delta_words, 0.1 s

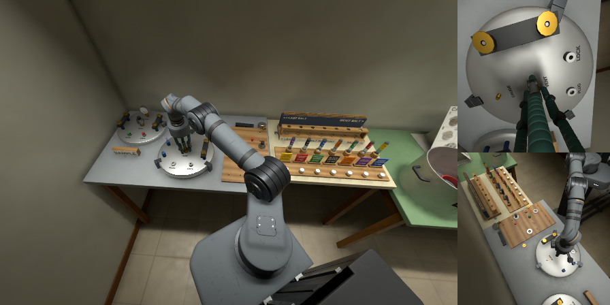R -241 762 638, 0 100 0, 39 0 -92, 33. Base. Head -28 51. Camera 831, 0 78 63, 100 0 0

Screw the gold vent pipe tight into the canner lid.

R left 1 up 1 ccw 27 B500500500
